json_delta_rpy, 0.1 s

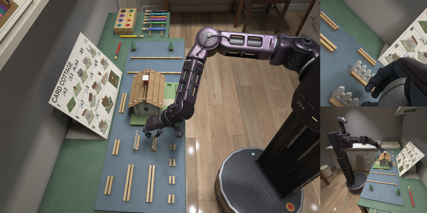R 604 -212 75, 9 -4 -99, 91 -40 10, 14, tips 13 26 105, 20 53 105, 5 52 105, -8 34 56, -18 33 50. Base. Camera 709 241 877, -18 -58 -80, -93 36 -5

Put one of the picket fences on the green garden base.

{"arm": {"position": {"x": -0.3, "y": -0.3, "z": -1.4}, "rotation": {"roll": 0.0, "pitch": 0.4, "yaw": -0.3}}}
